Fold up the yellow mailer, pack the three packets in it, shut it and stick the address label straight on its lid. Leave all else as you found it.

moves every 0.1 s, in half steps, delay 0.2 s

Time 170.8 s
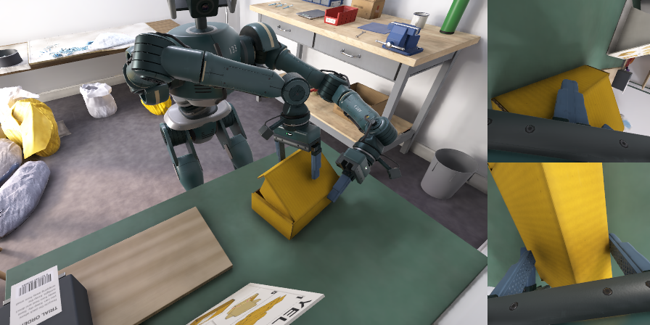C542 R535623378514598484435522573101e453550388 L551633361439560449452420464000e576606464

R493510508501500502500
R488510514504500502500
R489510513506500505500
R491516512510500510500
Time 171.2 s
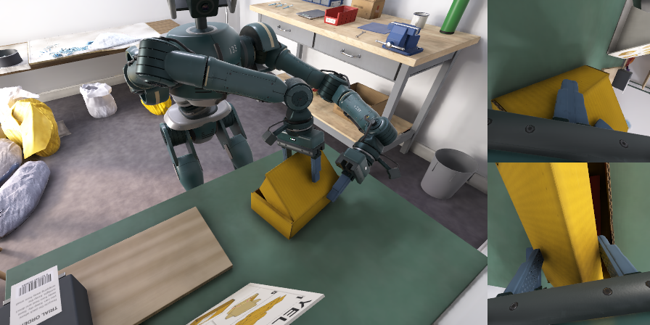C542 R536624376515597483435523573072e455553388 L551633361438560449451420464000e576606464

R489518513514500512500
R489520513515500514500
R490518510515500514500
R492516509513500511500
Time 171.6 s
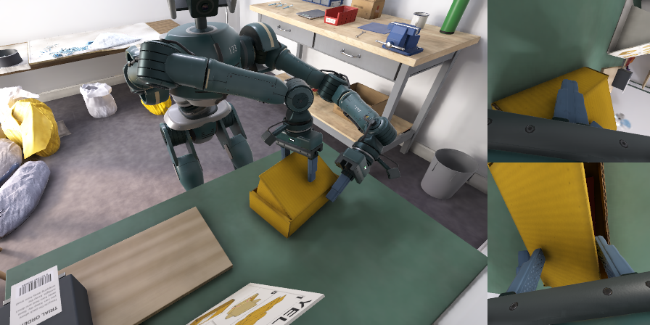C542 R534626378509599489434514574071e456554387 L551633361438560449451420464000e576606464

R491516512509500508518 L502500499
R485522516504500505500 L508500494
R484524519499500498500e488490497 L514500492
R488530514496500495500e488490497 L514498492
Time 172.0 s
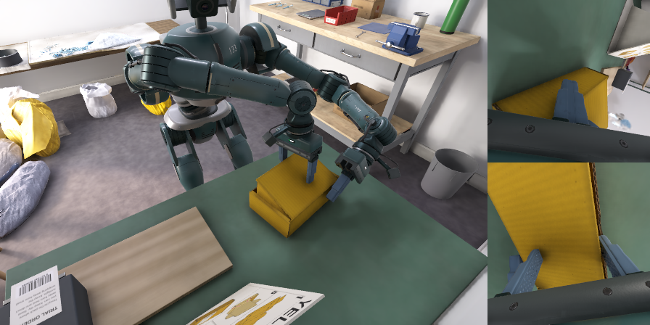C542 R533627379506600493434509574083e456556387 L551633361438560449451420464000e576606464

R491534512496500495500 L512496493
R495526506 L509498496
hold
hold
